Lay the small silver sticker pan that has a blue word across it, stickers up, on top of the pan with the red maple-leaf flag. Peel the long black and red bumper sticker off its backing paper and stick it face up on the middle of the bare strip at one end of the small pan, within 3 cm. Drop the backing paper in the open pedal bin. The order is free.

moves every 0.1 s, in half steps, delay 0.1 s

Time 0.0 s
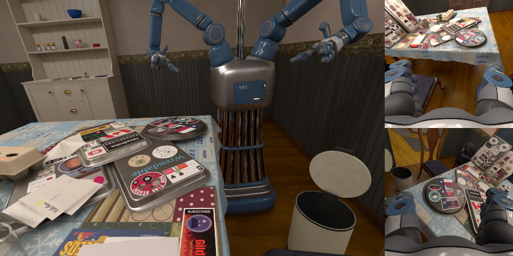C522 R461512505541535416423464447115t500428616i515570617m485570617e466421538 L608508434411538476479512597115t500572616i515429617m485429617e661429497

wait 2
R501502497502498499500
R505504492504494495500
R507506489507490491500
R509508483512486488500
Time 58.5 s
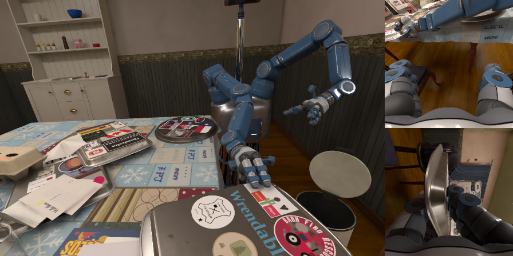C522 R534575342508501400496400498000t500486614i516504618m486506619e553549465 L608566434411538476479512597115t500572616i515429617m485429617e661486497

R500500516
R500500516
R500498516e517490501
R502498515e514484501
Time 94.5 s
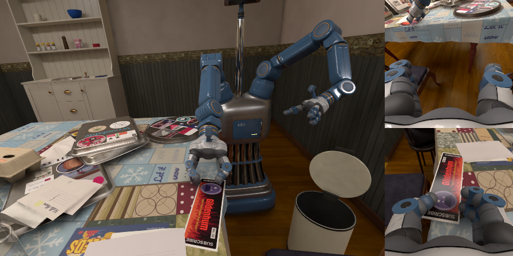C522 R503573349490554416401499512036t500470616i515528617m485528617e519511464 L608565434411538476479512597115t500572616i515429617m485429617e661486497

R513506502
hold
hold
hold
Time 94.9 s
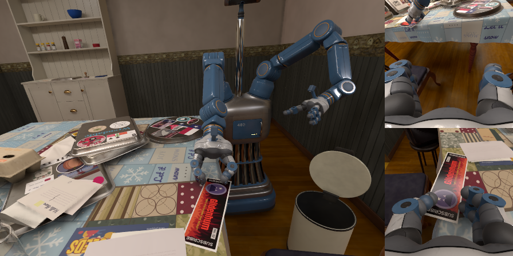C522 R507573349490554416401499512036t500470616i515528617m485528617e521510464 L608565434411538476479512597115t500572616i515429617m485429617e661486497

R507506500
R518506499
R520506498
R513506499
hold
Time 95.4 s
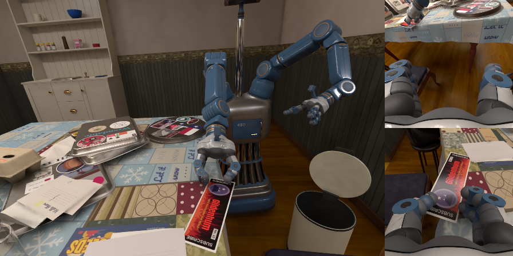C522 R509573349490554416401499512036t500470616i515528617m484528617e523510463 L608565434411538476479512597115t500572616i515429617m485429617e661486497

hold
R496480500t500498500i500502500m494500499
R492462502502500499500
R493454504500498507500m500502500
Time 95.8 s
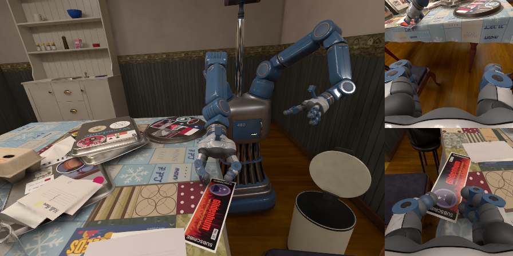C522 R509572349490554417401499511036t500469616i515529617m481528617e523509463 L608566434411538476479512597115t500572616i515429617m485429617e661486497

R500462507500496519500m504502501
R507478508500496528500m505502501
R512494509502496534500
R515500510501496537500m502501500
